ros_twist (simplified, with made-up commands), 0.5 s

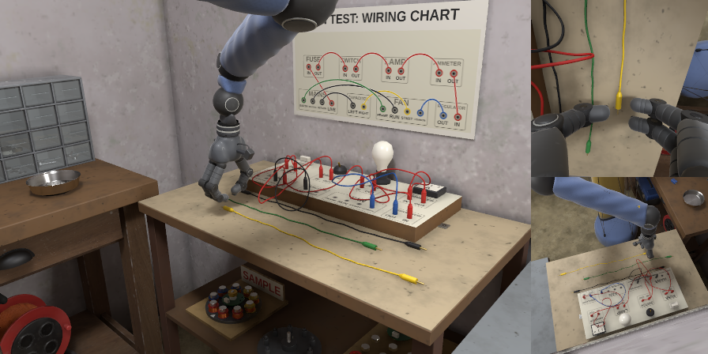R 775 -98 47, 2 11 -99, -99 12 0, 28, tips 0 -26 159, 15 25 160, -15 25 160. Base. Camera -93 -909 496, 75 58 -32, 60 -80 -4

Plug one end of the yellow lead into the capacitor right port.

twist: {linear: {x: 0.000, y: -0.003, z: -0.073}, angular: {x: 0.00, y: 0.00, z: -0.02}}
gripper: {position: 0.013}
thumb: {thumb_x: 0.000, thumb_y: 0.015, thumb_z: -0.004}
index: {index_x: 0.000, index_y: -0.015, index_z: -0.002}
middle: {middle_x: 0.000, middle_y: -0.015, middle_z: -0.002}
cmd_vel: {linear: {x: 0.000, y: 0.000}, angular: {z: 0.000}}
